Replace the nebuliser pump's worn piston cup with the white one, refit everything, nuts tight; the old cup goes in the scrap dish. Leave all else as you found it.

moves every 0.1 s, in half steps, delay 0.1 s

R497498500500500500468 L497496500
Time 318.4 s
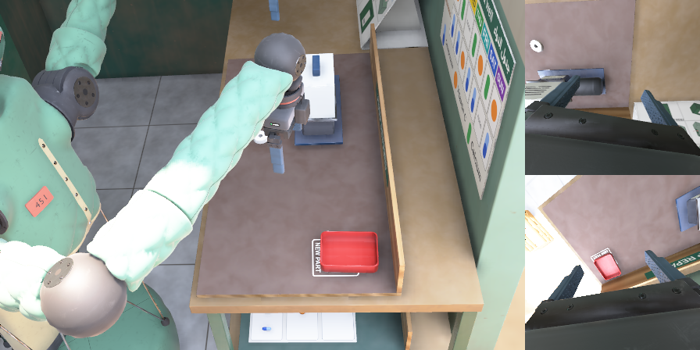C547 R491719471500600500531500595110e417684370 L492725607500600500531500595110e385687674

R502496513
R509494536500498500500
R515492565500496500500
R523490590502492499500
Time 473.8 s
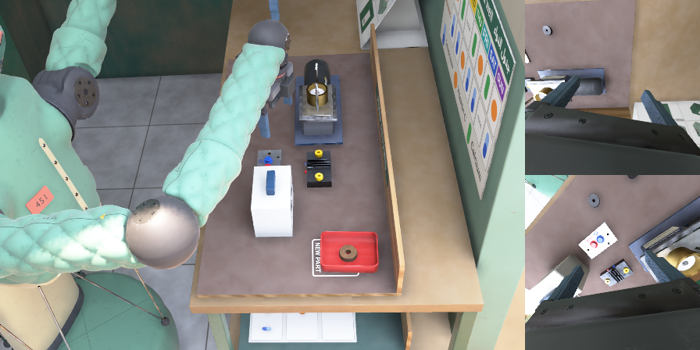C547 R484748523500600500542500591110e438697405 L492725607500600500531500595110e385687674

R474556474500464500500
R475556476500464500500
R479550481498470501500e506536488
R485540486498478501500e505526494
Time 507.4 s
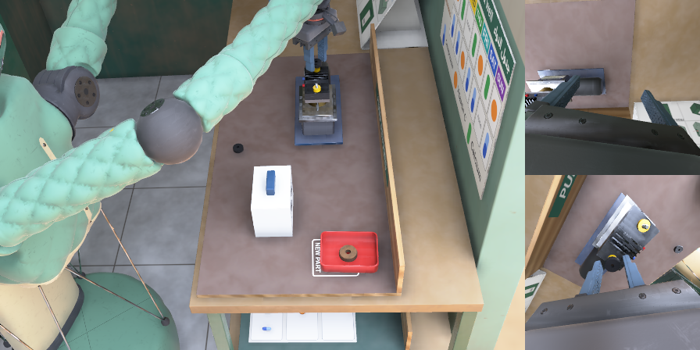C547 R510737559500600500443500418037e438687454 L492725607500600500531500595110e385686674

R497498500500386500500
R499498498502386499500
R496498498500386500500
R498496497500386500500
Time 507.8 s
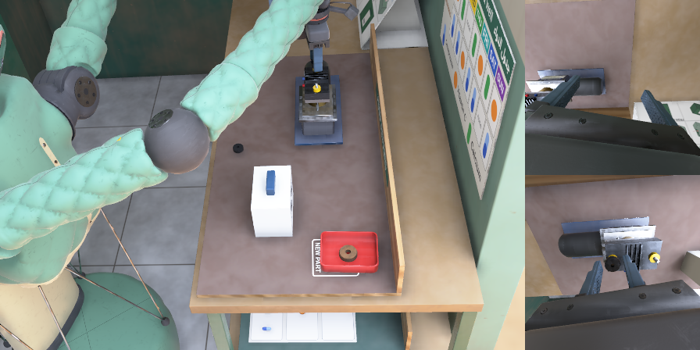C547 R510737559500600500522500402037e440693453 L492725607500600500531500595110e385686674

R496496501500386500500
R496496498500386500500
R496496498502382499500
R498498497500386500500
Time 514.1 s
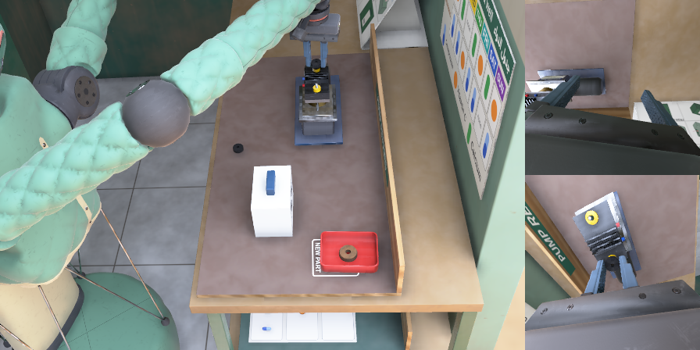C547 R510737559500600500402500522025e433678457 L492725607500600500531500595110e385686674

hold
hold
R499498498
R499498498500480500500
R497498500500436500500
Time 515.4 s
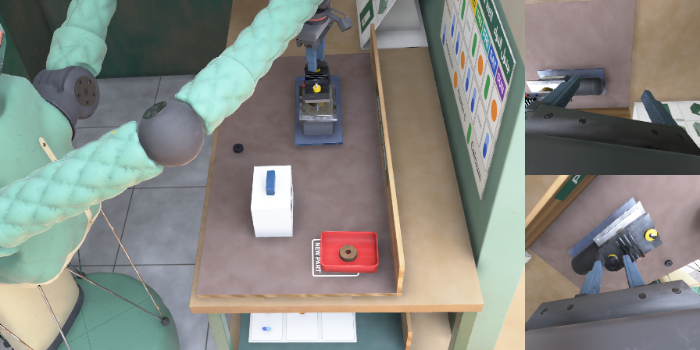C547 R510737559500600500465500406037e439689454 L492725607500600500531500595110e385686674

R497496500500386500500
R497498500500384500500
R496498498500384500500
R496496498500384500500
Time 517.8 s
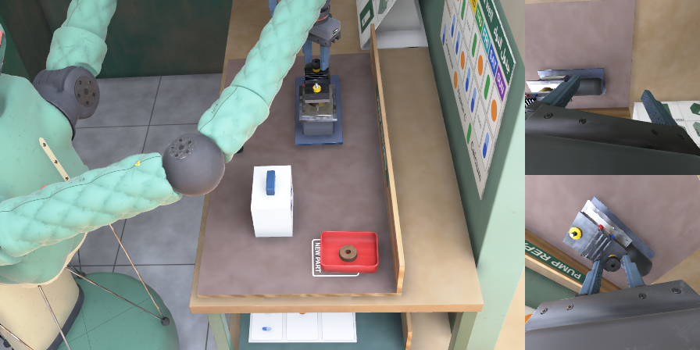C547 R510737559500600500424500565037e445707453 L492725607500600500531500595110e385686674

R496496498500500500500
hold
hold
hold
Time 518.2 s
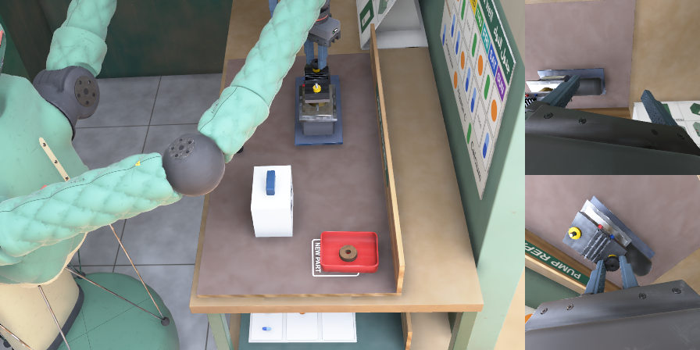C547 R510737559500600500424500565025e445707453 L492725607500600500531500595110e385686674

R496496498500520500500e493484517
R496496498500564500500e489470515
R496496498500600500500
R498496497500616500500
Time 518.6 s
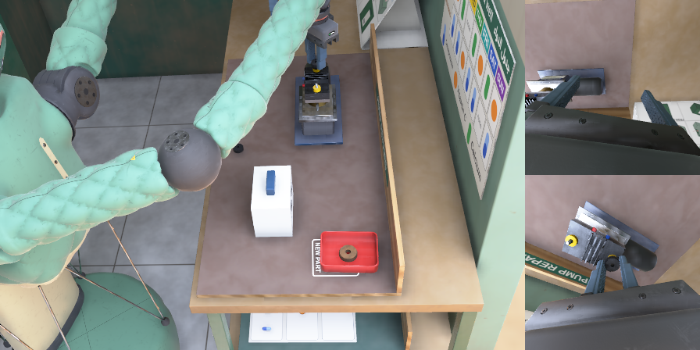C547 R510737559500600500445500583025e444703453 L492725607500600500531500595110e385686674

R498496497500618500500
R498496497500616500500
R496496498500614500500
R496496498500618500500e494486522
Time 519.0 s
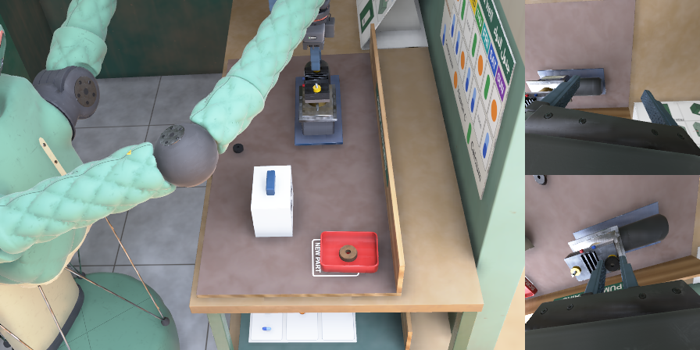C547 R510737559500600500524500597025e443700452 L492725607500600500531500595110e385686674

R496496498500616500500
R496496498500616500500
R496496498500614500500
R496496498500618500500
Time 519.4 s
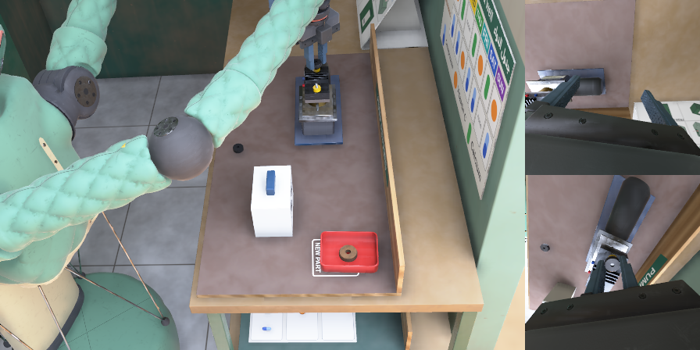C547 R510737559500600500588500547025e441695452 L492725607500600500531500595110e385686674

R496496498500614500500
R496496498500616500500
R496496498500612500500
R496496498500612500500
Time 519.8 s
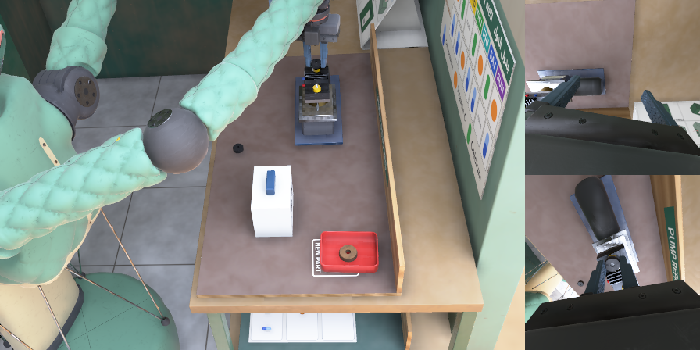C547 R510737559500600500595500467025e440691453 L492725607500600500531500595110e385686674

R496496498500608500500
R496496498500608500500
R496496498501612502500
R496496498501616502500
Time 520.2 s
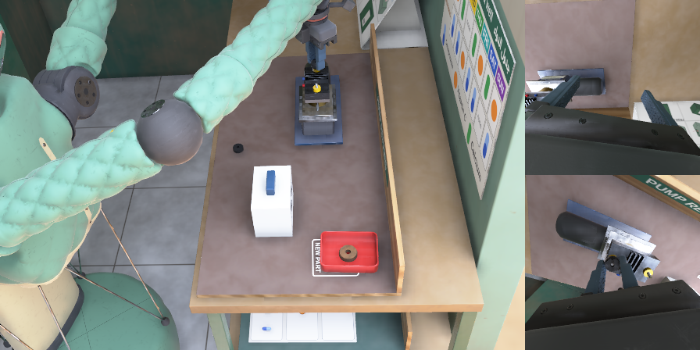C547 R510737559500600500543500410025e438687454 L492725607500600500531500595110e385686674

R498496497500616500500
R498496497500616500500
R498496497500612500500
R496496498500608500500
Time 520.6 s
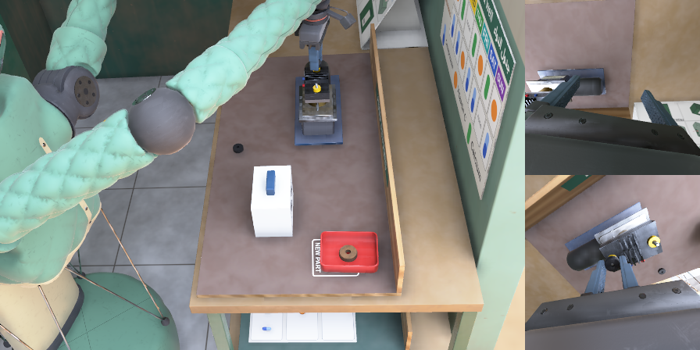C547 R510737559500600500462500407025e435682455 L491725607500600500531500595110e385686674

R498496497500602500500e499504526
R496496498500604500500e510524517
R498496497500602500500
R498496497500604500500e504514522
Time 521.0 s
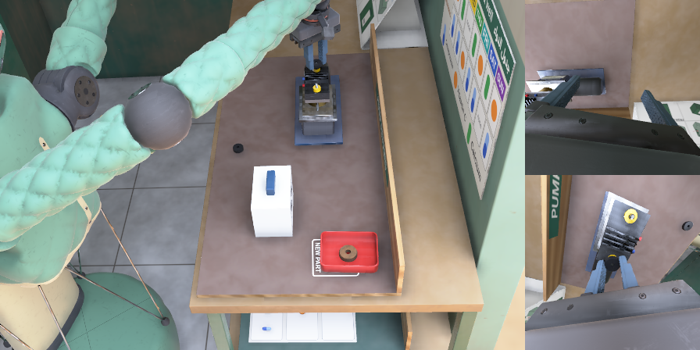C547 R510737559500600500409500457025e434679456 L492725607500600500531500595110e385686674

R498496497500602500500e508522519
R498496497500584500500
R498496497500546500500
hold
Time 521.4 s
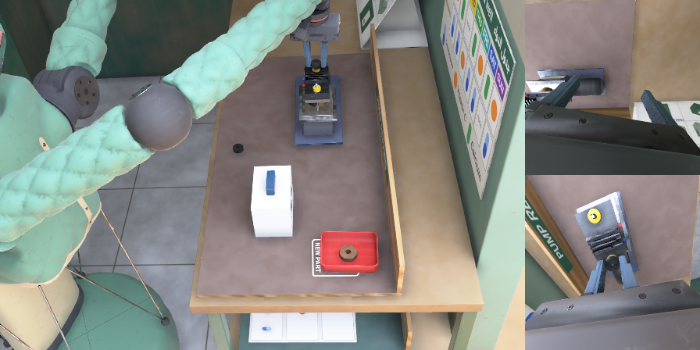C547 R510737559500600500402500520025e434680456 L492725607500600500531500595110e385686674

hold
R496496498500500500512
hold
hold
hold
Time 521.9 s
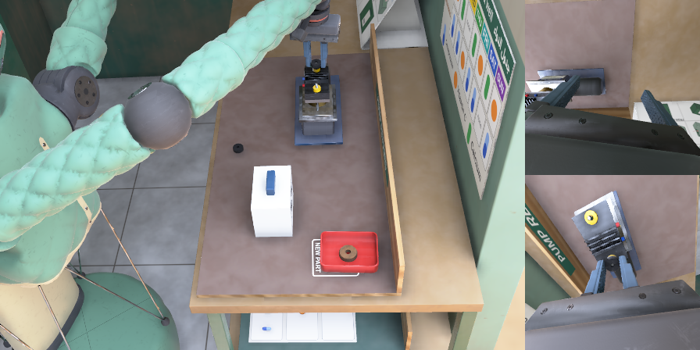C547 R510737559500600500403500523031e434679456 L492725607500600500531500595110e385686674

R496496498500494500500
R497498500500458500500
R499498498500414500500
R499498498500390500500
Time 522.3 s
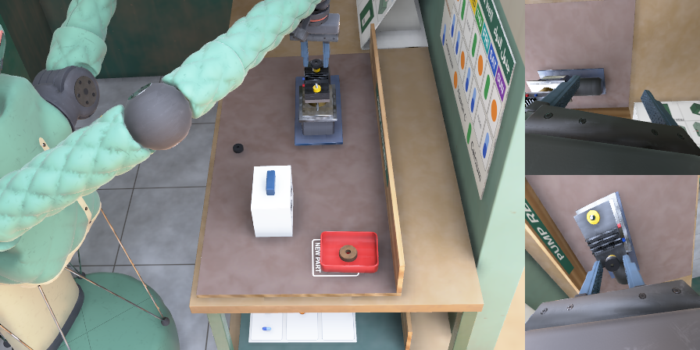C547 R510737559500600500401500511037e434680456 L491725607500600500531500595110e385686674

R498496497500384500500
R496496498500386500500
R496496498500384500500
R496498498502386499500
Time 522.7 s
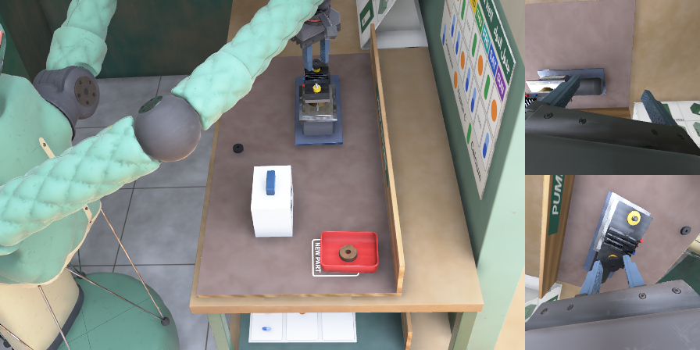C547 R510737559499600500424499436037e437686454 L492725607500600500531500595110e385686674

R496498498502386499500
R496498498500386500500
R497496500499386498500
R497496500500384500500
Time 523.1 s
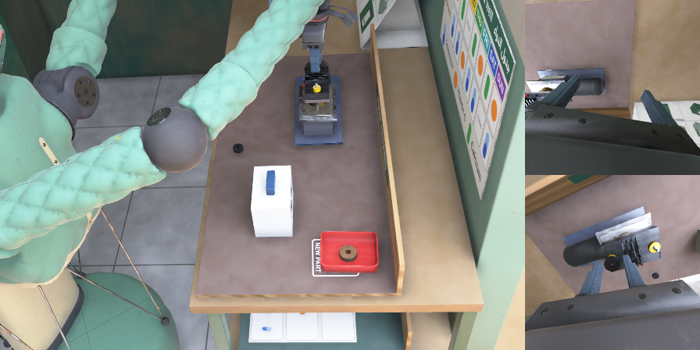C547 R510737559500600500495500400037e440691453 L492725607500600500531500595110e385686674

R496496498500384500500
R496498498500386500500
R498498497502386499500
R499496498502384499500
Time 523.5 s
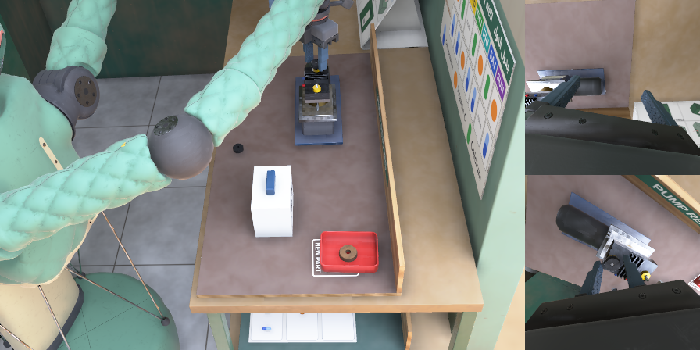C547 R510737559500600499570500429037e441696453 L492725607500600500531500595110e385686674

R497496500500386500500
R496496501500384500500
R496496498500384500500
R498498497500384500500
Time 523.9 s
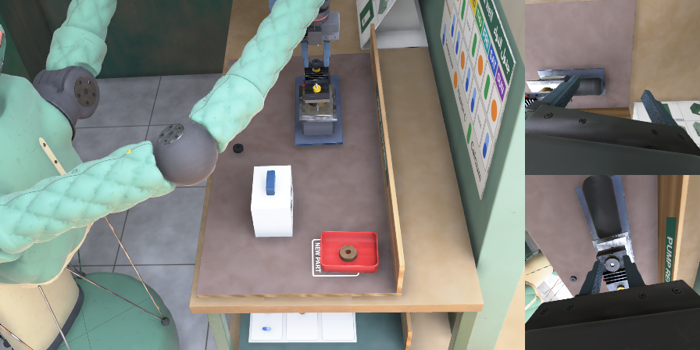C547 R510737559500600500600500503037e443700453 L492725607500600500531500595110e385686674

R496498498500386500500
R496498498500382500500
R497496500500384500500
R497496500500384500500
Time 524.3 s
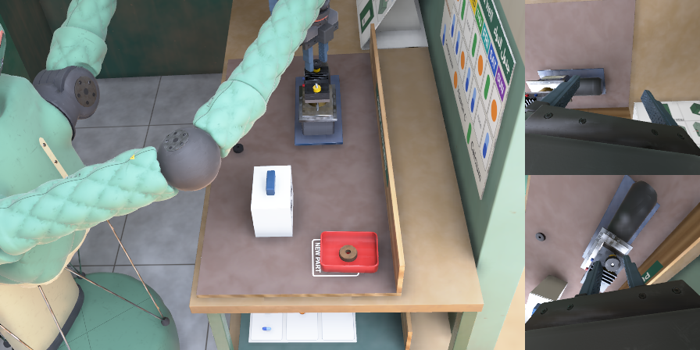C547 R510737559500600500565500576037e444703452 L492725607500600500531500595110e385686674

R497498500500384500500
R496498498500384500500
R496496498500386500500
R496496498500386500500
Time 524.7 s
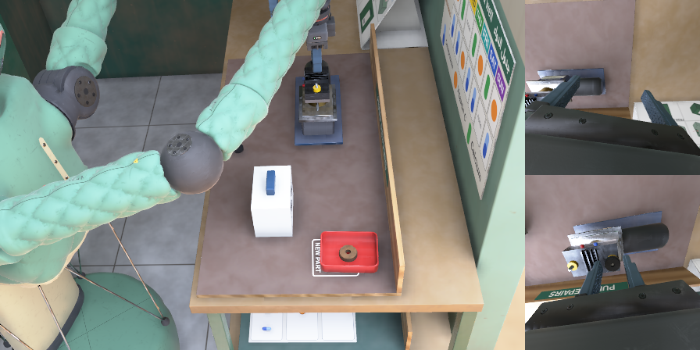C547 R510737559500600500487500599037e445706453 L492725607500600500531500595110e385686674

R497496500500388500500
R497498500500424500500
hold
R496496498
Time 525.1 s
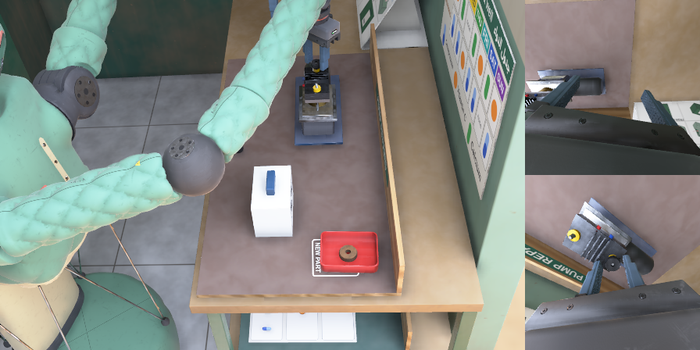C547 R510737559500600500425500567037e445708453 L492725607500600500531500595110e385686674

R496496498502500499463
hold
R496496498500500500500
hold
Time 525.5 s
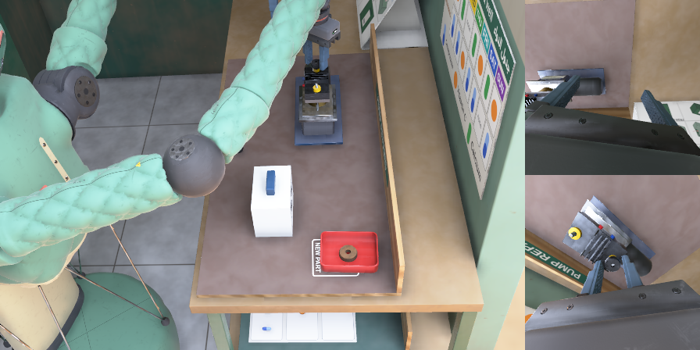C547 R510737559500600500424500564026e445708453 L492725607500600500531500595110e385686674

R497496500500506500500
R497496500500542500500e491474519
R499496498500584500500
R499496498499610498500
